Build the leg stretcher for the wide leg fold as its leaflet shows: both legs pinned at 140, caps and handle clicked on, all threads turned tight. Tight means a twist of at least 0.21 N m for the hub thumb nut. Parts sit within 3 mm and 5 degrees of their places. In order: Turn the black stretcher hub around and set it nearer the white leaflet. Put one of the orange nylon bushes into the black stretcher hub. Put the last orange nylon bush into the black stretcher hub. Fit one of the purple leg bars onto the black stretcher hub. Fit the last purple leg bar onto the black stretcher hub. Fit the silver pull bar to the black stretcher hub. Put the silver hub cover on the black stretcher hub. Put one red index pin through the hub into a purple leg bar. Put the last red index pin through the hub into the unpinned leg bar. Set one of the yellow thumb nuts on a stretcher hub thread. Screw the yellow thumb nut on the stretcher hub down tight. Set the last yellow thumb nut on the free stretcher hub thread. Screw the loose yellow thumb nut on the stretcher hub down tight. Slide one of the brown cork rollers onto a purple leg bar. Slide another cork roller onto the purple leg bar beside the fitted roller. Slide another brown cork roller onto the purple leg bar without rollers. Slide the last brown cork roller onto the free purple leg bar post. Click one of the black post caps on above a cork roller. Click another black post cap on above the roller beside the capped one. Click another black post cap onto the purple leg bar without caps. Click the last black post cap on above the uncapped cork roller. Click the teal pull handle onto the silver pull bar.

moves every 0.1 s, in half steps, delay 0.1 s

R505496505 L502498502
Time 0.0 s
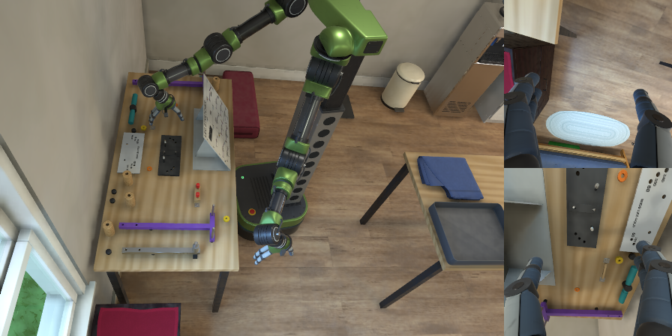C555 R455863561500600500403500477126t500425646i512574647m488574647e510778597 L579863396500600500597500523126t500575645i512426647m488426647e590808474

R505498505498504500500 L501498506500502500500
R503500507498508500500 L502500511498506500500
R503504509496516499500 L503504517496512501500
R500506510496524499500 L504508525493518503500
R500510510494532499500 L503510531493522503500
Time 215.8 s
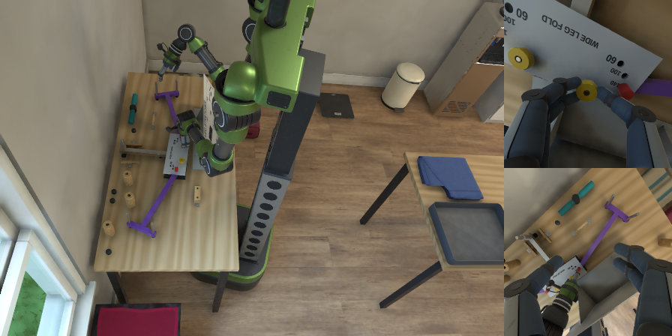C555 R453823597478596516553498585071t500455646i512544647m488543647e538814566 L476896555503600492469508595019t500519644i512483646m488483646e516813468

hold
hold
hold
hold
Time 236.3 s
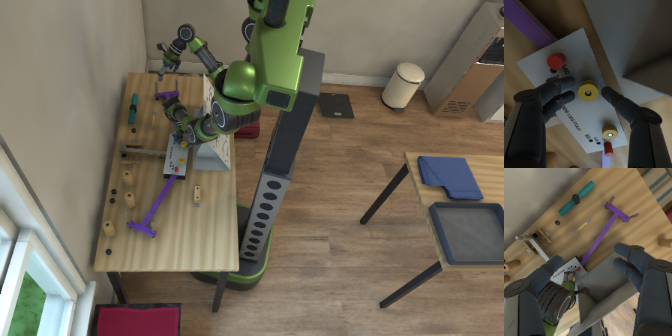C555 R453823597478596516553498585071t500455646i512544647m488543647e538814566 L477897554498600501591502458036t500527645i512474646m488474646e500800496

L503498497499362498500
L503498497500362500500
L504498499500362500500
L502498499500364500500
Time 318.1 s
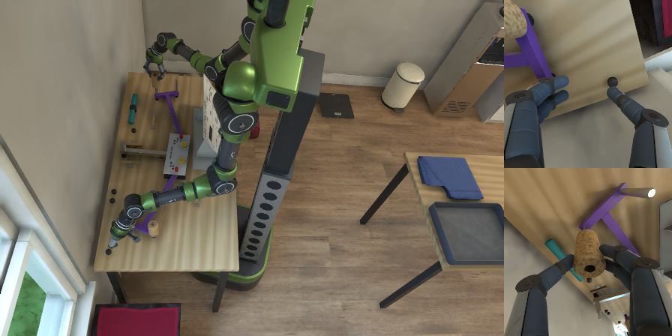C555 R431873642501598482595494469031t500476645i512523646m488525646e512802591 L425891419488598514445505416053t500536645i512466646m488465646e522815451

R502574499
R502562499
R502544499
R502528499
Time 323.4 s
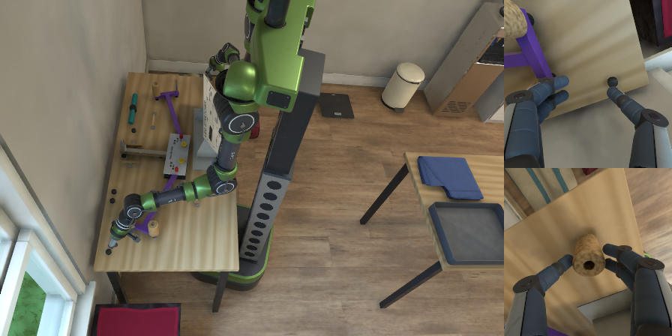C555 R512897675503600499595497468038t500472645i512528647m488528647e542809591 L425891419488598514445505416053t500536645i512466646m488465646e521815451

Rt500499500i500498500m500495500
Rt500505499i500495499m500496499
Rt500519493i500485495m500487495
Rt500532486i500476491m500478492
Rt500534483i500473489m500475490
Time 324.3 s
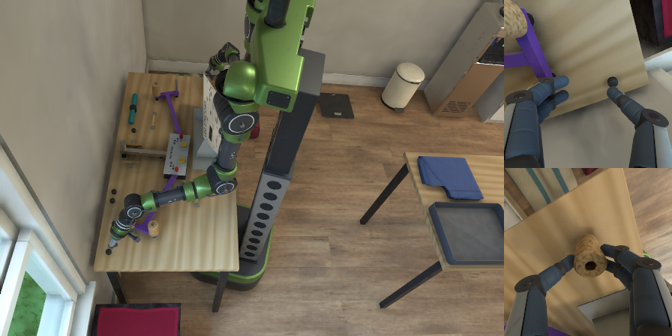C555 R512896675503600499595497468031t500476644i512525646m488525646e542809590 L425891419488598514445505416053t500536645i512466646m488465646e521815451

R464440477
R437428462
R410420447
R387416433499500498500
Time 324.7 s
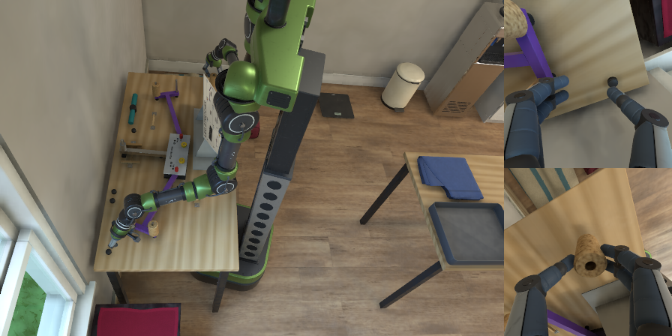C555 R505887671503600499595497469031t500476644i512525646m488525646e542811586 L425891419488598514446505416053t500536645i512466646m488465646e521815451

R374412424
R367414420
R364414419
R362418417498500501500
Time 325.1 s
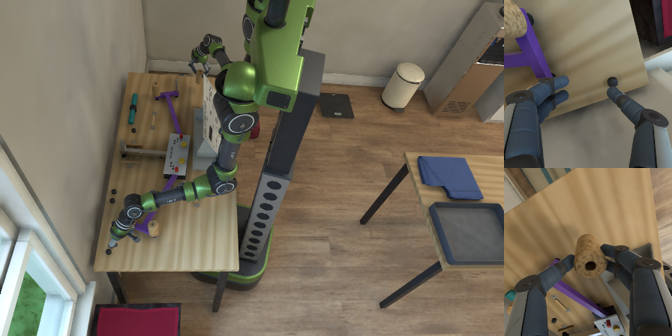C555 R486873660504600499595496468031t500476644i512525646m488525646e539812578 L425891419488598514446505416053t500536645i512466646m488465646e521815451

R367424420
R379436427
R397452438
R419468451
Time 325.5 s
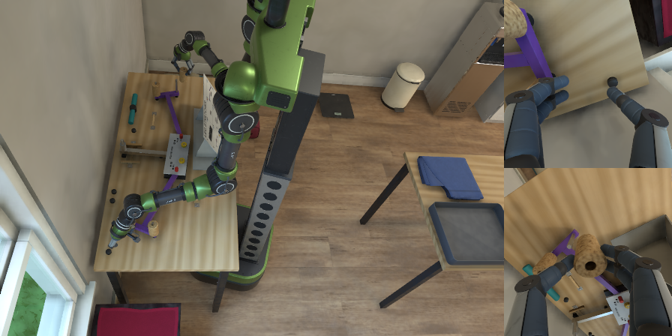C555 R465862648505600499595495469031t500476644i512525646m488525646e535812577 L425891419488598514445505416053t500536645i512466646m488465646e522815451

R442484465500500500500
R464498477
R482504487
R494504493498500501500
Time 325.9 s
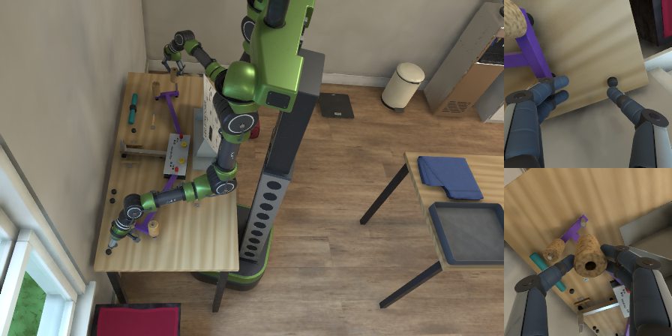C555 R455860642505600499595495468031t500476644i512525646m488525646e531812577 L425891419488598514445505416053t500536645i512466646m488465646e522815451

hold
R502500499
hold
hold
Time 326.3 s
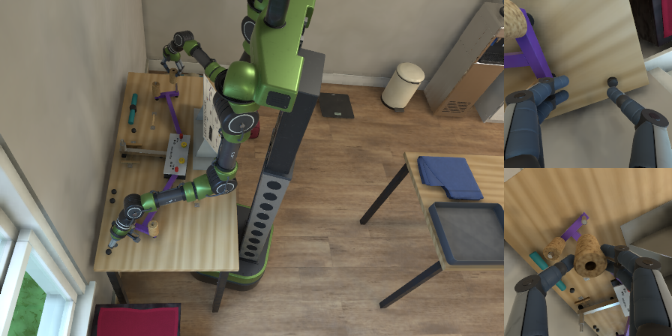C555 R455860642505600498595495469031t500476644i512525646m488525646e530811577 L425891419488598514446505416053t500536645i512466646m488465646e522815451

R508498521502500499500
R514498542
R518498555
R517500553502500499500
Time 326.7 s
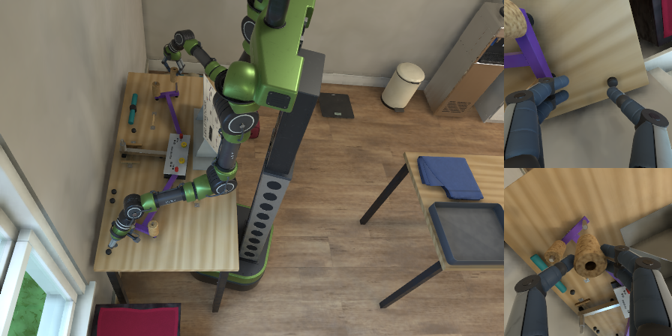C555 R456860645505600499595495469031t500476644i512525646m488525646e530811578 L425891418488598514446505416053t500536645i512466646m488465646e522815451

R512508536
R507514519
R504518505
R502518499
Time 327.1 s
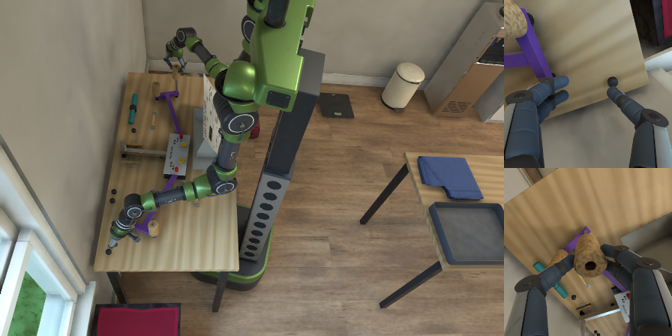C555 R457862651505600499595495468031t500476644i512525646m488525646e528810582 L425891419488598514445505416053t500536645i512466646m488465646e522815451

R501518498
R502518499
R502524499
R502532499
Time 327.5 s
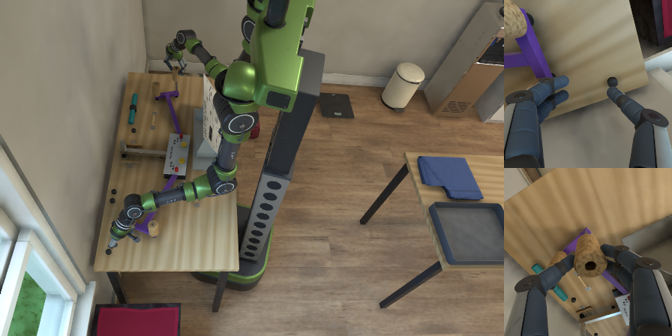C555 R457865651505600499595495468031t500476644i512525646m488525646e528810582 L425891418488598514446505416053t500536645i512466646m488465646e522815451

R502548499
R502562499
R502576499
R502580499t500530487i500472489m500473490
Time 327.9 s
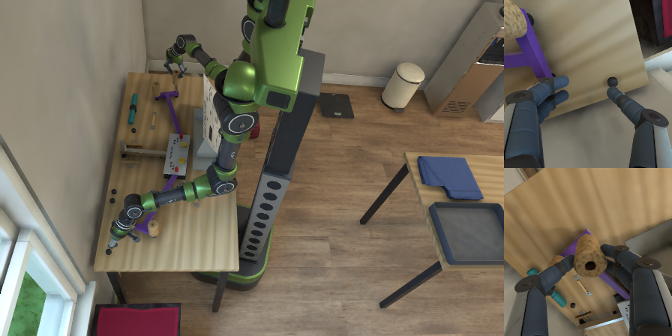C555 R457873651506600499595494468031t500476644i512525646m488525646e528810582 L425891419488598514445505416053t500536645i512466646m488465646e522815451

R502574499
R502562499
R502546499
R502530499
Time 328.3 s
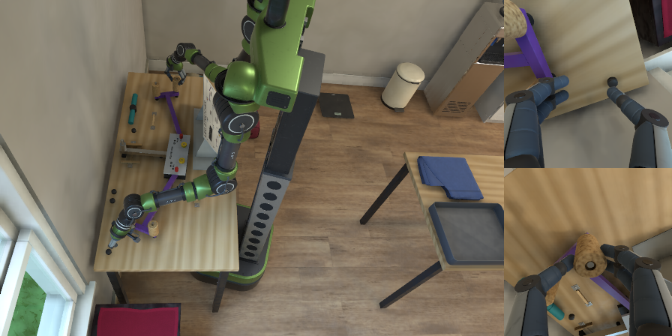C555 R457884651506600499595494468031t500476644i512525646m488524646e527809583 L425891418488598514446505416053t500536645i512466646m488465646e522815451

R502516499
hold
hold
hold
R502498499t500523491i500479492m500479493 L483506492497506497500
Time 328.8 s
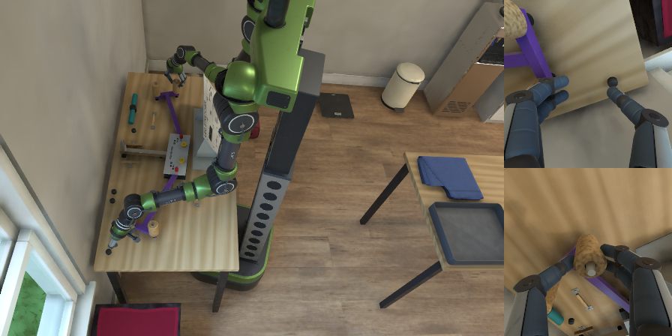C555 R457887651505600499595495468031t500476644i512525646m488524646e527809584 L425891418488598514445505416053t500536645i512466646m488465646e522815451

Rt500508498i500492498m500493498 L464512483493512492500
R502496499t500499500i500501500m500501500 L435526471489520484500
R500494500t500498500i500502500m500502500 L421536465486524479500
R500488500t500497500i500503500m500503500 L425540465486524481500
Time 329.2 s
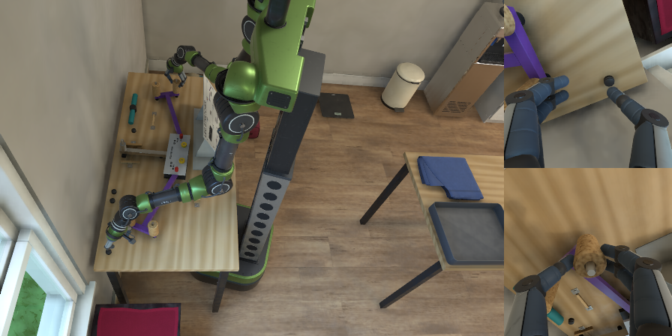C555 R457887651505600499595495468034t500475644i512526647m488525646e527809583 L421892417492599512442505419053t500536645i512466646m488465646e515814449

R500478500t500497500i500504500m500504500 L442540473489518484500
R502458499500498500500t500492501i500509500m500508500 L468532484493512492500
R504434499500496500500i500507500m500508500 L485524490
R505404494502488499500t500494501m500505500 L497514497
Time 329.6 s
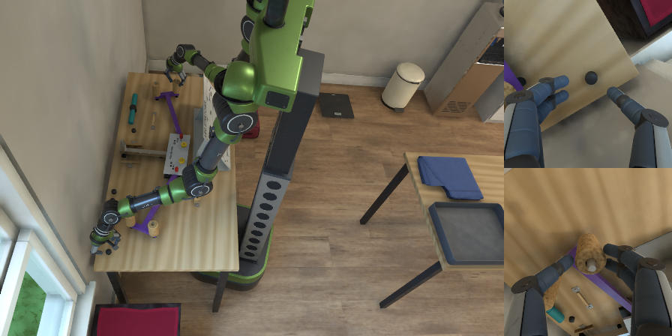C555 R457885651506600499595495469043t500470645i512531647m488530646e527809583 L410899412503600506433506426053t500536645i512466646m488465646e498811444

R505378488502478499500i500501500
R505358474504462499500
R505344459506450500500
R505338438507442502500
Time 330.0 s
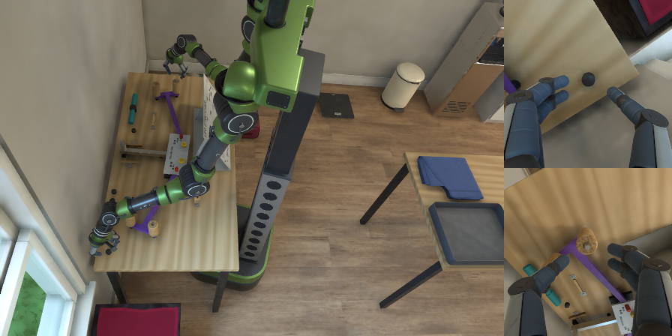C555 R457868650505600501597495478053t500465645i512535647m488535646e529810581 L410901411503600505433506426053t500536645i512466646m488465646e496810444

R508340421507438502500
R512346405507438502500
R514354396505438503500
R514372396505444503500
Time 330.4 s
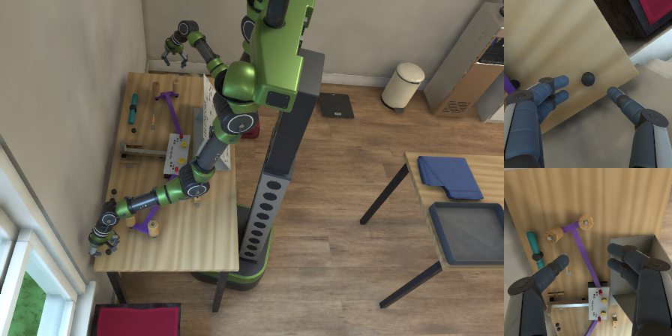C555 R458842639503600507599497510053t500464645i512535647m488535646e531812577 L410901411503600505433506426053t500536645i512466646m488465646e496810444

R512390405503450503500
R509414423502460501500
R507434440501470502500
R504456457500480500500
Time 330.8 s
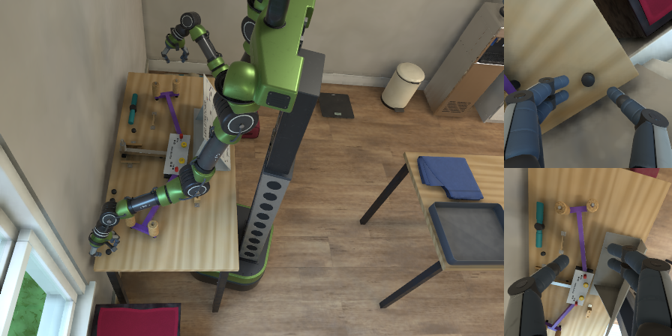C555 R460824624498599511593498537053t500464645i512535647m488535646e532812575 L410901411503600505433506426053t500536645i512466646m488465646e496810444

R504470472498486501500
L502498499
hold
hold
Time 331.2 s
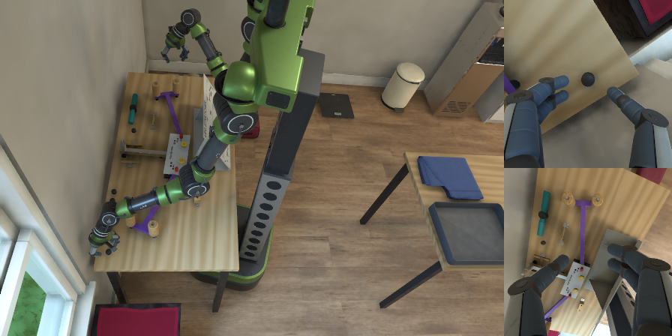C555 R460818618497599510589498546053t500464645i512535647m488535646e531812575 L410901411503600505433506426053t500536645i512466646m488465646e496810444

R502498499500500500500
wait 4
L501500498
hold
hold
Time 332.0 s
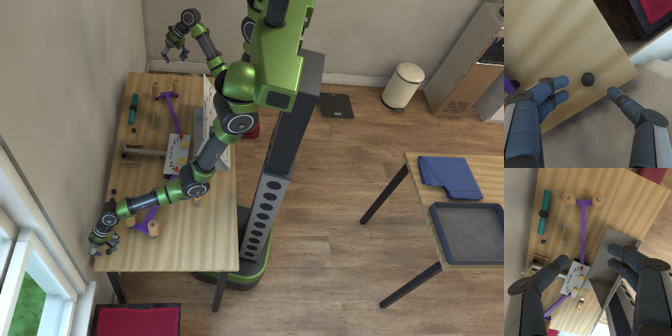C555 R460818618497599510589498546053t500464645i512535647m488535646e531812575 L410901411503600505433506426053t500536645i512466646m488465646e496810444

hold
hold
L502512499499500498500t500495500i500505500m500505500
L502524501
L502538501499500496500t500495500
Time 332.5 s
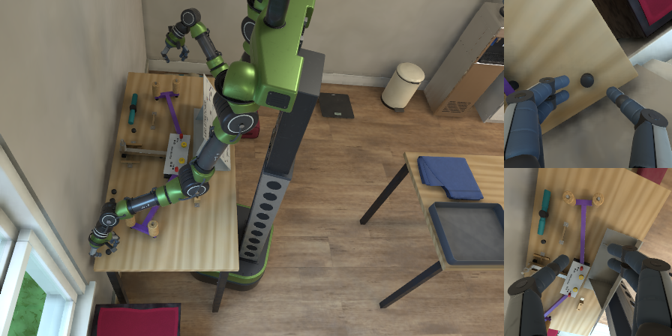C555 R460818618497599510589498546053t500464645i512535647m488535646e531812575 L410902411504600505433506426049t500534645i512468646m488467646e496810443

L502542501t500495500i500505500m500505500
L502536499t500495500i500505500m500505500
L502528499t500495500m500505500
Lt500495500i500505500m500505500
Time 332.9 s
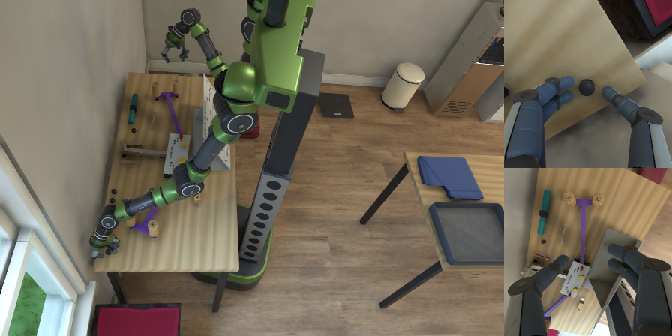C555 R460818618497599510589498546053t500464645i512535647m488535646e531812575 L410909411505600504433507426037t500528645i512473646m488473646e491808442

Lt500495500i500504500m500505500
Lt500496500i500504500m500504500
L505504503500500500500t500495500i500504500m500505500
R502500499 Lt500495500i500504500m500504500
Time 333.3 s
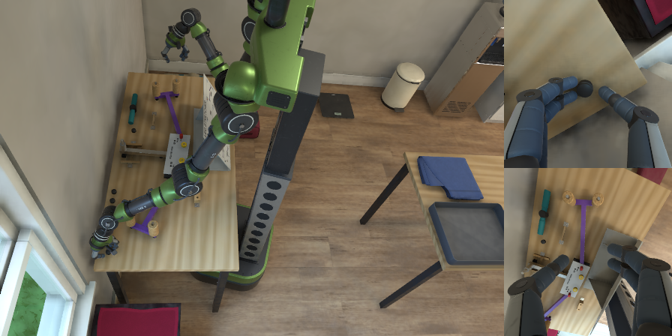C555 R460818618497599510589498546053t500464645i512535647m488535646e531812575 L409909411504600504433506426028t500523645i512478646m488478646e489807442

Li500504500m500504500
Lt500496500i500504500m500504500
Lt500496500i500504500m500504500
Lt500496500i500504500m500504500
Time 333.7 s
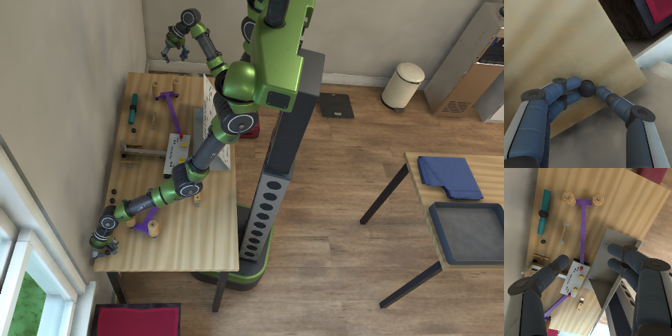C555 R460818618497599510589498546053t500464645i512535647m488535646e531812575 L409909411504600504433505426019t500519645i512482646m488483646e490807442

Lt500501500i500504500m500505500
Lt500498499i500501499m500501499
Lt500492497i500505498m500505498
Lt500487495i500508497m500508497
Lt500486495i500509497m500509497
hold
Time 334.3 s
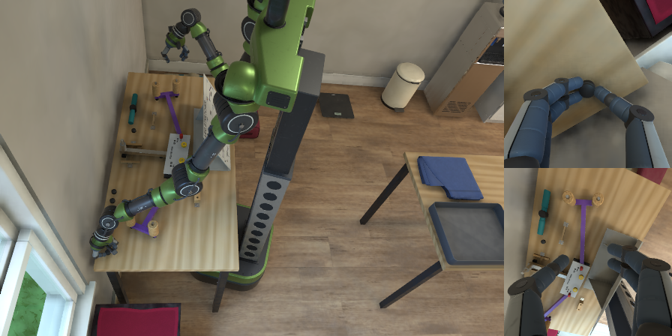C555 R460818618497599510589498546053t500464645i512535647m488535646e531812575 L409910411504600504433506426014t500516644i512485646m488485646e490807442

Lt500488496
L506496500i500510497
L508490500t500489496
L513474502500498500500
L519456507500496500500
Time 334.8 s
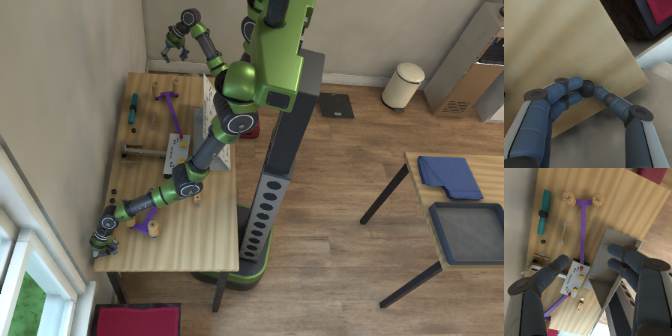C555 R460818618497599510589498546053t500464645i512535647m488535646e531812575 L410909411505600504433506426014t500516644i512485646m488485646e490808442

L536436517502494499500i500510496m500510496
L560420528502488499500
L589410541503484497500
L611402551503478497500
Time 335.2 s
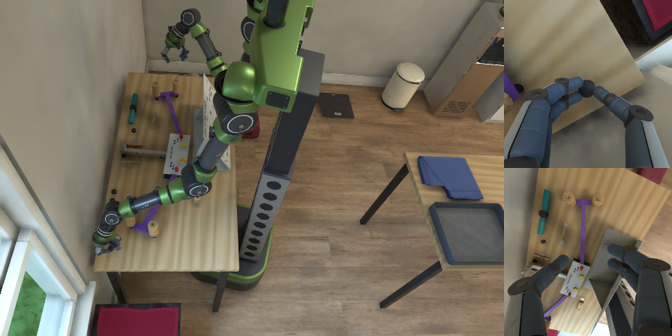C555 R460818618497599510589498546053t500464645i512535647m488535646e531812575 L414901413505600505435507424014t500516644i512485646m488485646e500811445

L625398558503476497500
L634398561503474497500
L631404558503474497500
L622418554505476496500
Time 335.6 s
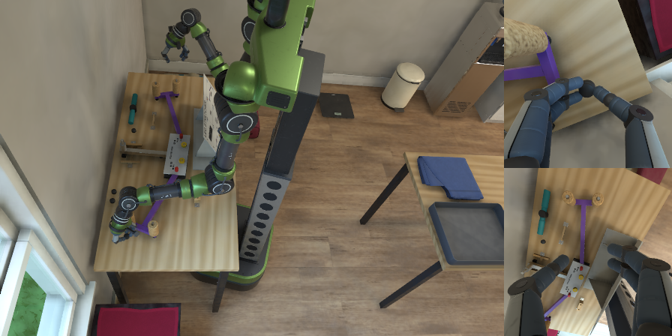C555 R460818618497599510589498546053t500464645i512535647m488535646e531812575 L432886421505600506445508417014t500516644i512485646m488485646e522815451

L603438545505480496500
L584462538503484497500
L564482527501488498500
L545494518501490498500
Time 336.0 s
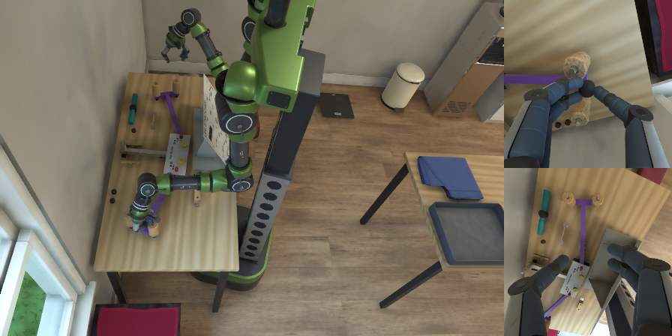C555 R460818618497599510589498546053t500464645i512535647m488535646e531812575 L449875429505599509455510411014t500516644i512485646m488485646e539813455

L528498511
hold
hold
hold
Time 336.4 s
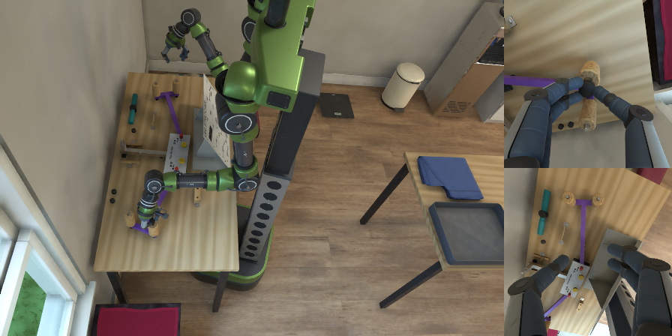C555 R460818618497599510589498546053t500464645i512535647m488535646e531812575 L455874432505599510459511409014t500516644i512485646m488485646e544812455

hold
L502506501502500501500
L502510501504500501500
L502514501
L502514499
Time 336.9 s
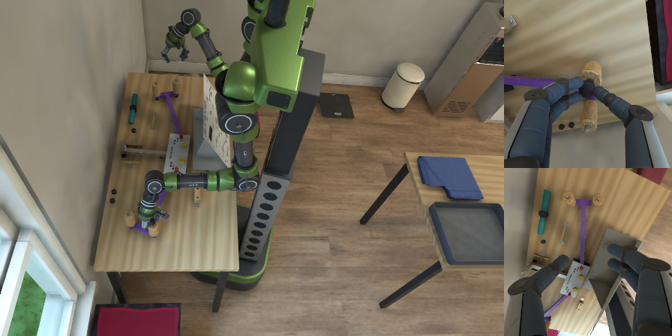C555 R460818618497599510589498546053t500464645i512535647m488535646e531812575 L455875433505599511459512410014t500516644i512485646m488485646e545812455

L502514499502500499500
L502512499
L502512499
L502510499
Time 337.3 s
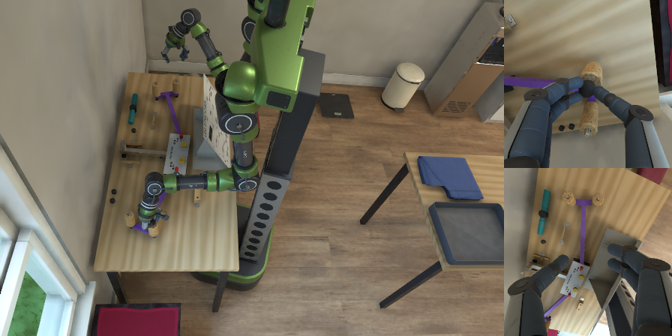C555 R460818618497599510589498546053t500464645i512535647m488535646e531812575 L455877433506599512459513410014t500516644i512485646m488485646e544812455

L504508499
L504506499
hold
hold
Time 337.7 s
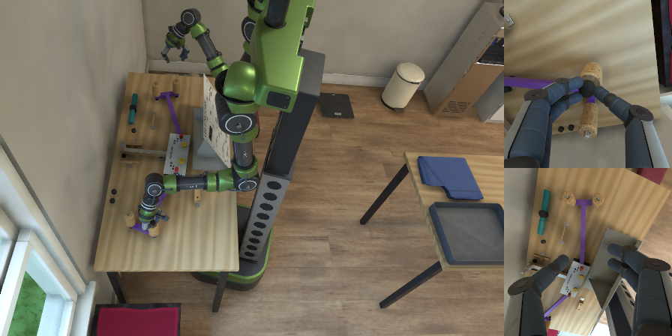C555 R460818618497599510589498546053t500464645i512535647m488535646e531812575 L455878432505599512459513410013t500516644i512485646m488486646e544812455

hold
Lt500492498i500508497m500507498
L502498499t500497499i500503499m500502499
L502494501495500504500t500501500i500499500m500499500
L502490501489500505500t500502500i500498500m500498500
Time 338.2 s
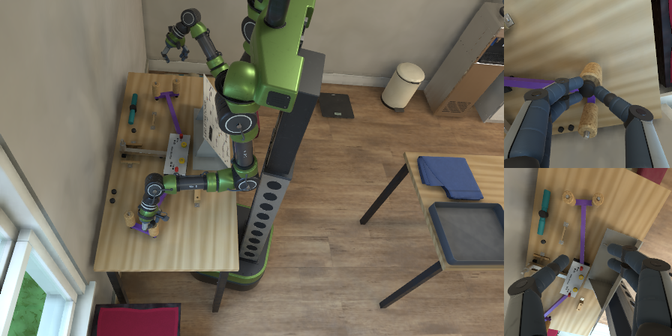C555 R460818618497599510589498546053t500464645i512535647m488535646e531812575 L455878432505599512459513410014t500517645i512485646m488485646e544812455

L502484501482500509500i500498500m500498500
L502482501478500511500
L502484499
Li500499500m500499500
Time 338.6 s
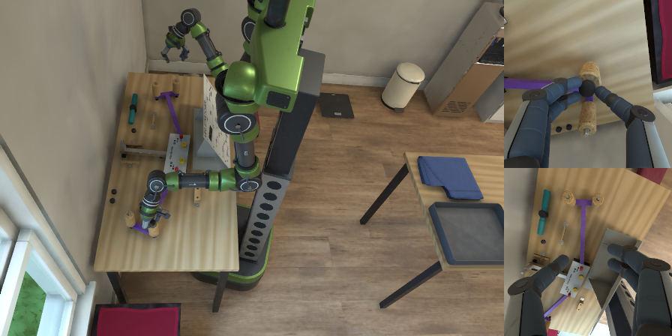C555 R460818618497599510589498546053t500464645i512535647m488535646e531812575 L455876433502600504459505409019t500519645i512483646m488483646e547812454

Lt500501500i500498500m500498500
L502498499498500501500
hold
L502500499t500501500
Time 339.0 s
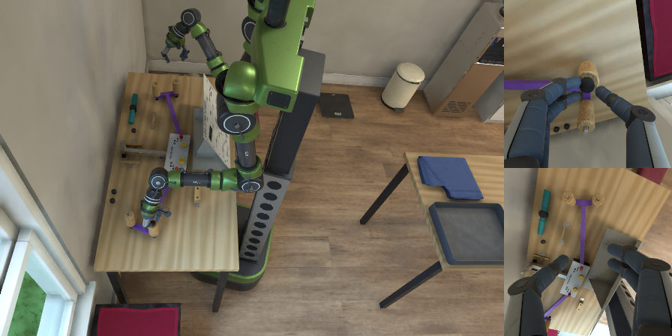C555 R460818618497599510589498546053t500464645i512535647m488535646e531812575 L455875432500600500459500409021t500519645i512481646m488482646e548812453

hold
Lt500497500i500505500m500504500
hold
Li500505500m500504500
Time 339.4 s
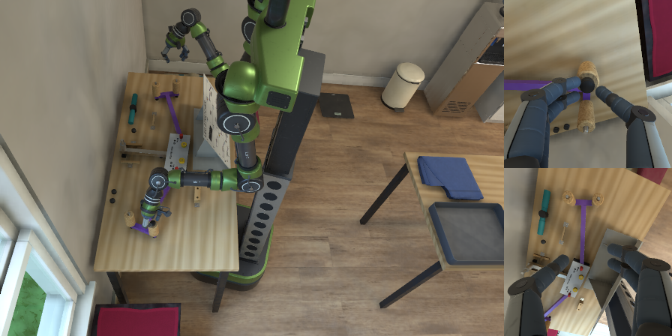C555 R460818618497599510589498546053t500464645i512535647m488535646e531812575 L455875433500600500459500409019t500518645i512483647m488483646e548811453

L499500498t500496500i500505500m500504500
Li500504500m500504500
Lt500497500m500504500
L502500499t500501500i500501500m500501500
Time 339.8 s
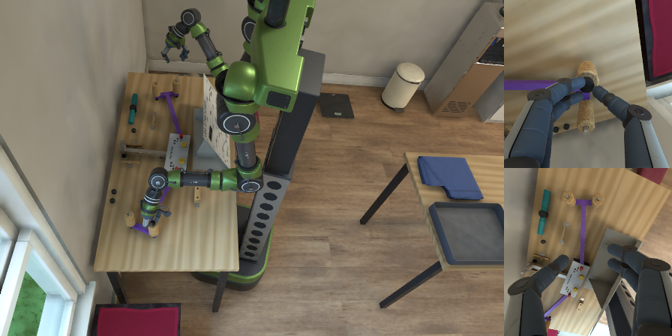C555 R460818618497599510589498546053t500464645i512535647m488535646e531812575 L455876432500600500459500409010t500514645i512488647m488487646e548812453

Lt500493498i500506498m500505498
Lt500498500i500501500m500501500
Lt500495498i500505498m500504498
Lt500488495i500510496m500510496
Lt500499500i500501500m500501500
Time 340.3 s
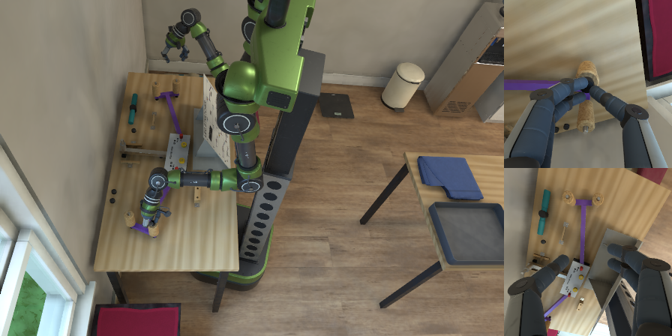C555 R460818618497599510589498546053t500464645i512535647m488535646e531812575 L455876433500600500459500409003t500511644i512491646m488491645e548812453

L502502499t500496498i500504499m500503499
L502506499t500506504i500494503m500494503
L502512499t500505503
L502516499i500494502
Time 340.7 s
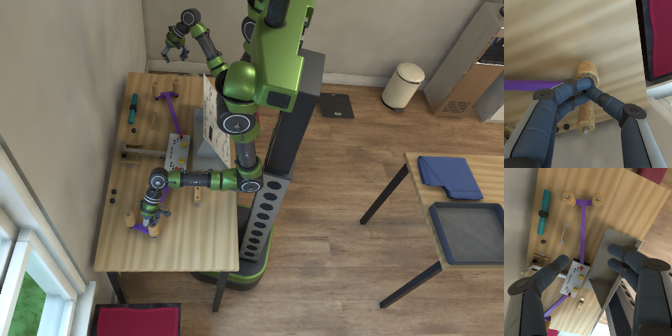C555 R460818618497599510589498546053t500464645i512535647m488535646e531812575 L455876433500600500459500409000t500507643i512495645m488494644e548812453

L502520499i500494502
L502526499i500492502m500496502
L501530498i500491504m500494503
L503532497i500490505
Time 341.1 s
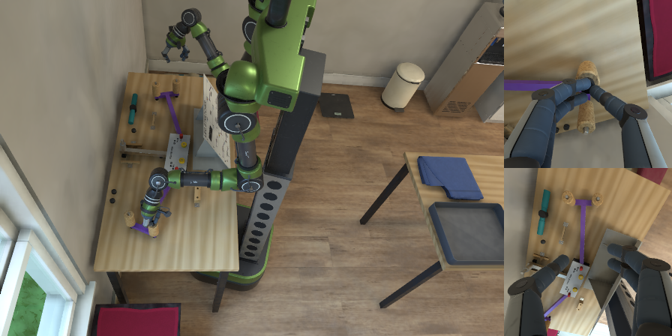C555 R461818619497599510589498546053t500464645i512535647m488535646e531812575 L455876433499600500459499409000t500511645i512495643m488493644e548812453

L501532496t500501500i500489506m500493505
L501534496i500487506m500492505
Li500486507m500491506
L501536496t500499500i500488506m500491505
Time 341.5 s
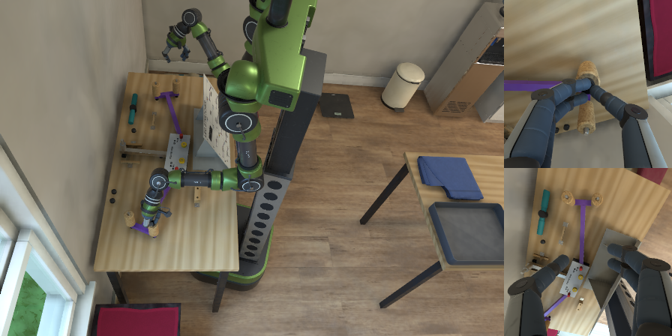C555 R461818619497599510589498546053t500464645i512535647m488535646e531812575 L455877433499600500459499409000t500511645i512495643m488493643e548812453

Lt500495498i500495503m500497502
Lt500491496i500499501m500500501
Lt500489495i500501501m500502501
Lt500487494i500504500m500505500
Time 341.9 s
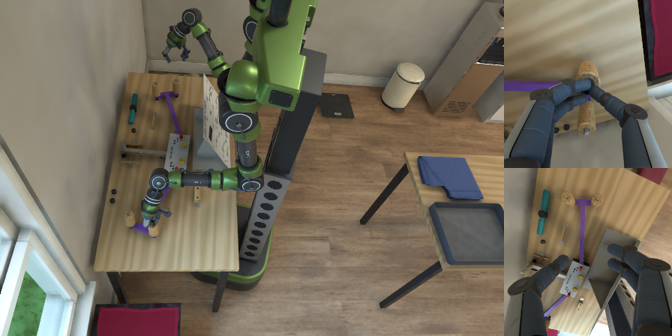C555 R461818619497599510589498546053t500464645i512535647m488535646e531812575 L455877433499600500459499409000t500510644i512495642m488493642e548812453

Lt500481490i500509498m500510498
Lt500480489
Li500510497m500511497
L504528499501500498500
L507514504t500487494i500503500m500503500
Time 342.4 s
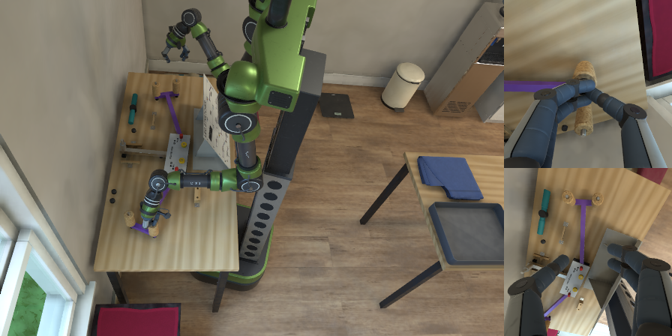C555 R460818618497599510589498546053t500464645i512535647m488535646e530812575 L454878432499600499459499409000t500505641i512500640m488499640e547812453

L508506506t500488495i500502500m500502500
L507496504t500489496i500501501m500502501
L506490505t500490496m500501501
L506486505t500491496i500500501m500500501
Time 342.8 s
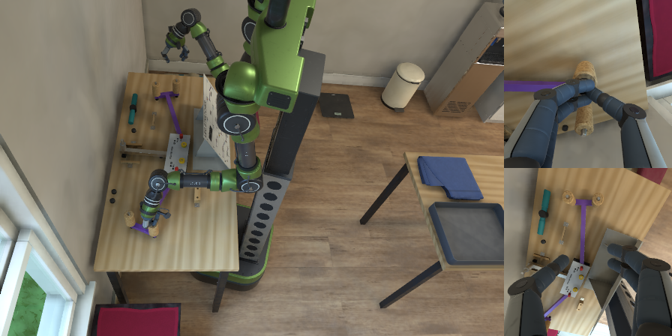C555 R460818618497599510589498546053t500464645i512535647m488535646e530812575 L454878432499600500459499409000t500506643i512500641m488499642e548812453

L505486503t500494497i500498501m500497501
L505488503t500506503i500490505m500491505
Lm500492504
hold
